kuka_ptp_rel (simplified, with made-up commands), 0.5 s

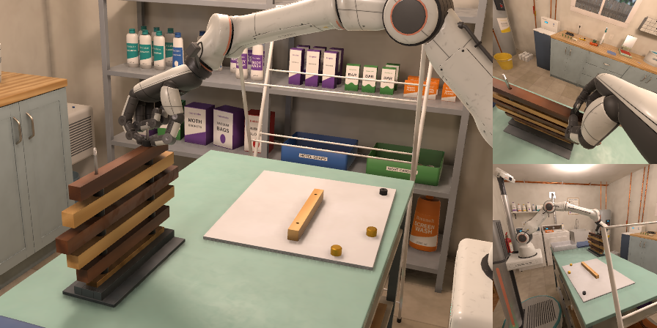R joints 13 40 67 22 50 -37, 844 -43 245, 2 35 -94, 100 -3 1, 6, tips 25 47 154, 26 84 157, 9 63 92, -14 60 82, -31 58 75. Torso joints 575. Base. Camera 221 1047 664, 32 -88 -34, -94 -35 2

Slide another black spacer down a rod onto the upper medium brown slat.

GRIP(10.0)
SET_thumb({thumb_x -0.1, thumb_y -8.4, thumb_z 1.8})
SET_index({index_x -1.2, index_y 8.4, index_z 2.0})
SET_ring({ring_x 0.8, ring_y -0.7, ring_z 2.3})
